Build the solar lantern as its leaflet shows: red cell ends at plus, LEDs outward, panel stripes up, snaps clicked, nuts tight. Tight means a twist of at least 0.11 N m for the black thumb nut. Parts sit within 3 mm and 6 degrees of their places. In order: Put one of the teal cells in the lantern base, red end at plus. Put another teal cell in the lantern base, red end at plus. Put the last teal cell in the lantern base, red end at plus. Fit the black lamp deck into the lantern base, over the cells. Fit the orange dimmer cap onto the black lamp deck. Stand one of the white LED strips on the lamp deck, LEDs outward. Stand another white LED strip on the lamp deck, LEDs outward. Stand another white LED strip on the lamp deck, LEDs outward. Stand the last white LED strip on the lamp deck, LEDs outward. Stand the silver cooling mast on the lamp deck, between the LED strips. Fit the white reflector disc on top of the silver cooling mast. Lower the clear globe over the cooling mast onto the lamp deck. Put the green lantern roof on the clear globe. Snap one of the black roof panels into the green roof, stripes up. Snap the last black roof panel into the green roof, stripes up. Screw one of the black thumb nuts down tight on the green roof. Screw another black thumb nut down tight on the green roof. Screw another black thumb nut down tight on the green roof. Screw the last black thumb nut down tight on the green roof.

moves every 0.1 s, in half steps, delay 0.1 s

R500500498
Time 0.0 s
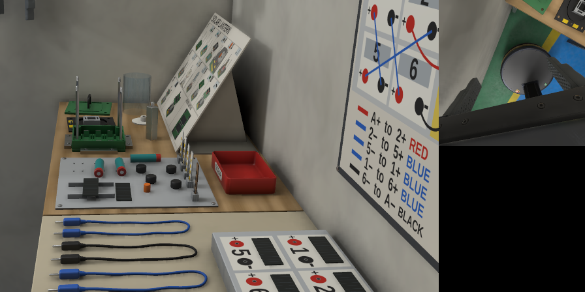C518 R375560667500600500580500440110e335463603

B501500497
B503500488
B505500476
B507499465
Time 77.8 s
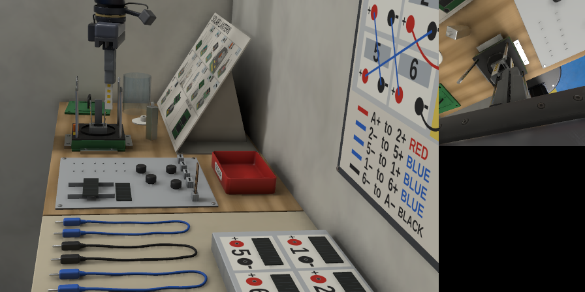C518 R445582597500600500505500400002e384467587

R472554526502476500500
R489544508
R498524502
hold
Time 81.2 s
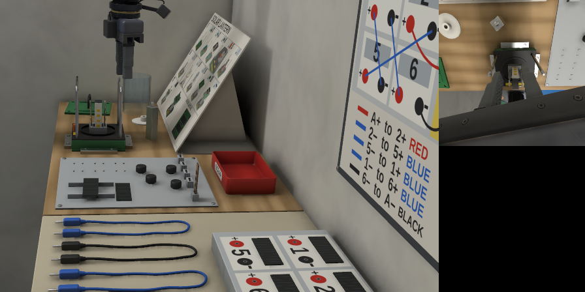C518 R457581613500600500554500416034e392472595

R564544542500458500500
R544560527500472498500
R522556513500486498500
R505542505
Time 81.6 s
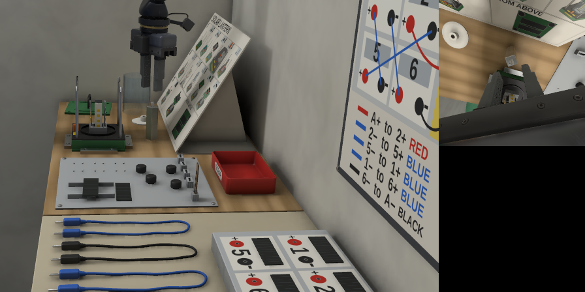C518 R468592620499600499572500431034e404481601

R500520500
R498506498
hold
hold
R498512500502500500496
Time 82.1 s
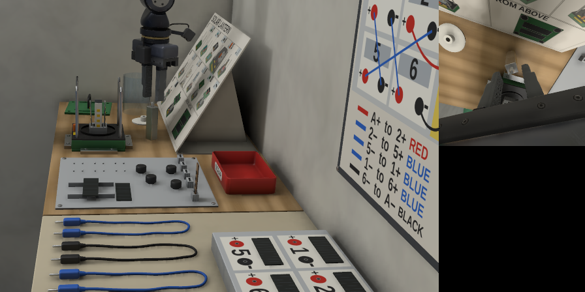C518 R468595620500600500572500431034e405482601

R498526500
R498532498500502500500
R498526498
R498514500
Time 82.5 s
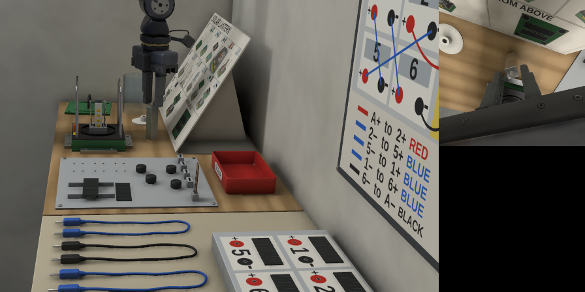C518 R468600620500600500572500430030e408484602

hold
hold
R498498498500500500470
hold
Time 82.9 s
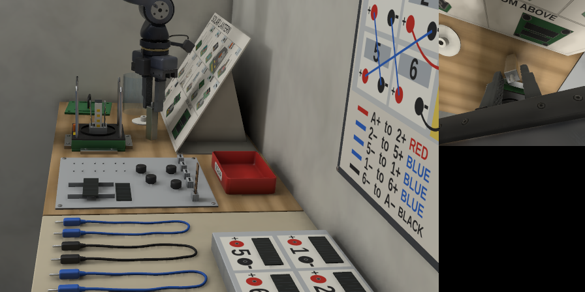C518 R468602621500600500571500430030e408485602

hold
hold
hold
hold
R494472497
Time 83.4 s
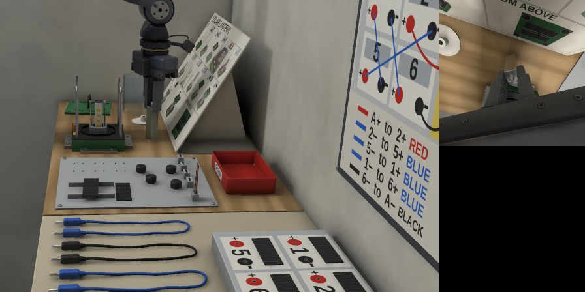C518 R468601620500600500571500430019e408485602

R487442494500506498500
R465420480500520498500
R440416467500536500500
R420418456500546502500
